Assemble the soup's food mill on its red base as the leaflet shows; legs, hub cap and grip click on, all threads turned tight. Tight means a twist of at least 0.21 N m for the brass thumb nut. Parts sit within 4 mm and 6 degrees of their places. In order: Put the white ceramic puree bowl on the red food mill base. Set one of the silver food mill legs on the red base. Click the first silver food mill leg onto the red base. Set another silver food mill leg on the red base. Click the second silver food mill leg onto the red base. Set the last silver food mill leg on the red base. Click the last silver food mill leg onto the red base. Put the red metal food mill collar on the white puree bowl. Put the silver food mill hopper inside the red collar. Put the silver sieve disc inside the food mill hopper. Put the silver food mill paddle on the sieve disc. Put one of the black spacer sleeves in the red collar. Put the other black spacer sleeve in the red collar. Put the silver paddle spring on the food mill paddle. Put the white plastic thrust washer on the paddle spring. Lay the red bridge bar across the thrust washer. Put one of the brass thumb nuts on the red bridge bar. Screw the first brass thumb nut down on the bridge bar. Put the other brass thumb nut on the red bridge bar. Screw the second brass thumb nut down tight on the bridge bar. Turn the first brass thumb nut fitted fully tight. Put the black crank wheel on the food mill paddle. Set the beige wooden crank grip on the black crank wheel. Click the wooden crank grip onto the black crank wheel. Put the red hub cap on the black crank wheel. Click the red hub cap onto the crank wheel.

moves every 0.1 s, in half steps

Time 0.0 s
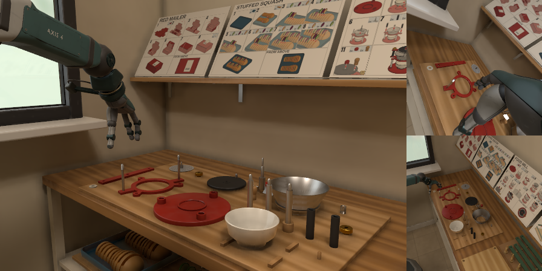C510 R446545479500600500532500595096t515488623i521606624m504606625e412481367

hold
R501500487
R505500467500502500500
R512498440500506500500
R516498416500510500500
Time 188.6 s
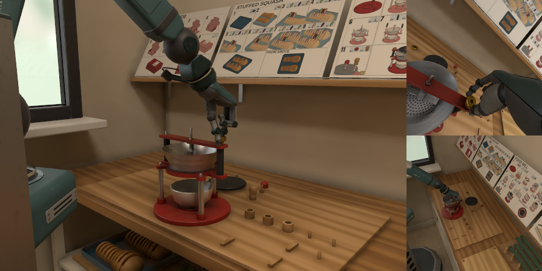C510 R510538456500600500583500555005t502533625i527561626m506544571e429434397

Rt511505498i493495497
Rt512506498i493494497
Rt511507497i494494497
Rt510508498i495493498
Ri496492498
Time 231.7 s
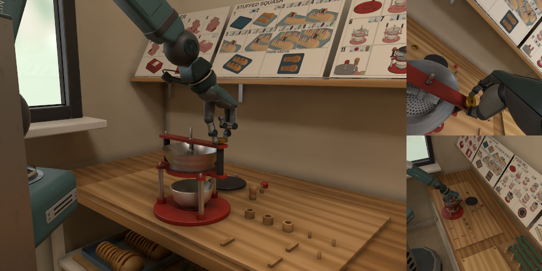C510 R510539456500600500583500555010t510529625i519565626m506544571e430434397

Ri497492498
R500500500t503498500i498502500
Rt502495499i499505499
Rt500496499i501505499
Rt494498500i506502500
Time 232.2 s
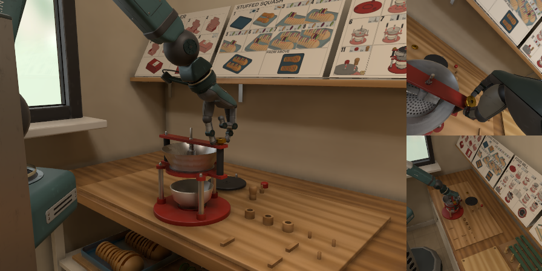C510 R510539456500600500583500555015t514526625i515568625m506544571e430434397

Rt487502500i512498500
Rt485507500i515493500
Rt489509500i511492500
Rt497509500i503492500
Rt504510500i496491499
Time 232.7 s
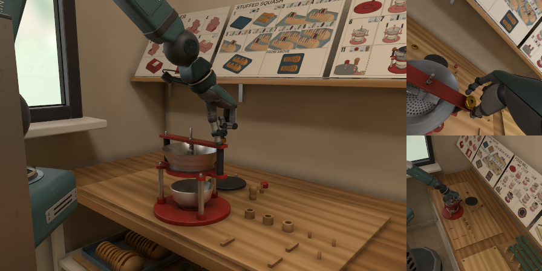C510 R510539456500600500583500555006t498532625i532562626m506544571e430434397

Rt508510499i494490498
Rt508506500i495493498
Rt508505500i496494498
Rt508504499i495495498
Rt510504499i495495498
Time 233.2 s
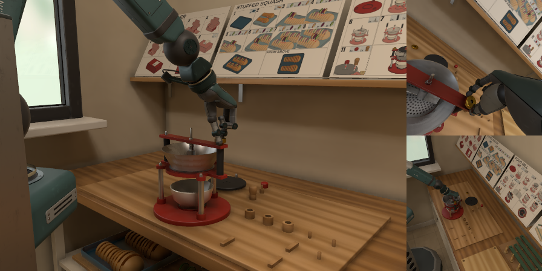C510 R510539456500600500583500555003t501534625i527560626m506544571e430434397

Rt511505498i494495497
Rt511506498i493495497
Rt512507498i493494497
Rt511508498i494493498
Rt510509498i496492498
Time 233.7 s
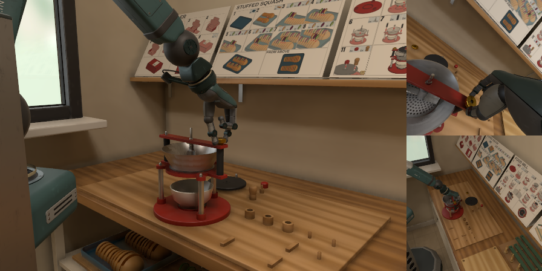C510 R510539456500600500583500555011t510529625i518565625m506544571e430434397

Rt504500500i497501500
Rt503497500i499504500
Rt501496500i500504500
R500500500t497497500i504503500
Rt490501500i510499500
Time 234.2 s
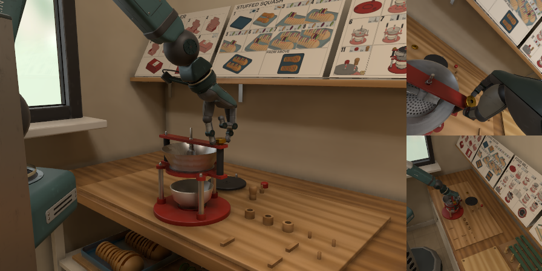C510 R510539456500600500583500555017t514525625i515570626m506544571e430434397

Rt485505500i514495500
Rt486508499i513492499
Rt493509499i506492499
Rt502510499i499492499
Rt508510499i495490498
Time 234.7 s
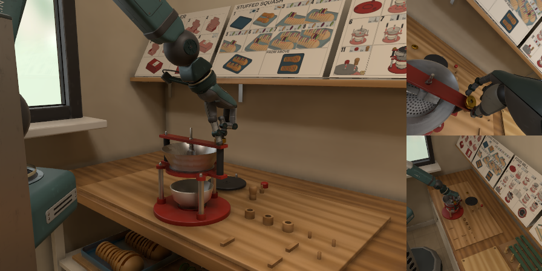C510 R510539456500600500583500555003t498534624i531561625m506544571e430434397

Rt509506500i495493499
hold
Rt508504500i495495498
Rt509505499i495495497
Rt510505499i494495498
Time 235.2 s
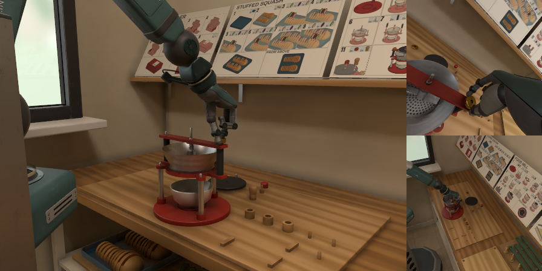C510 R510539456500600500583500555004t502533625i527561625m506544571e430434397

Rt511505499i493495498
Rt511506498i493494498
Rt511507498i494493498
Rt510508498i495492498
Rt505500500i496501500
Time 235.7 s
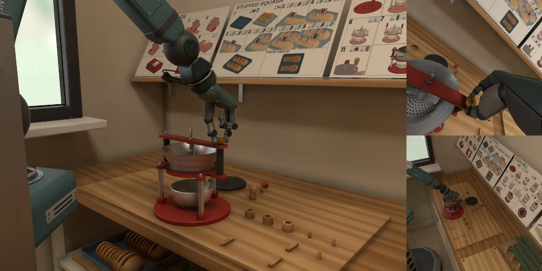C510 R510539456500600500583500555011t511529625i517565626m506544571e430434397

Rt503497500i498503500
Rt502495499i500505499
Rt499497499i502504499
Rt493499500i508501500
Rt487504500i513497500
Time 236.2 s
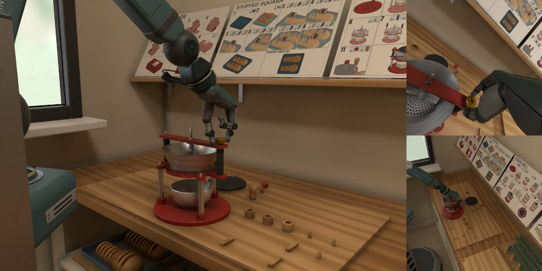C510 R510539456500600500583500555018t512524624i518570625m506544571e430434397

Rt485507500i514493500
Rt490508500i509492500
Rt498509500i502492500
Rt506510499i496491498
Rt508511499i494490498
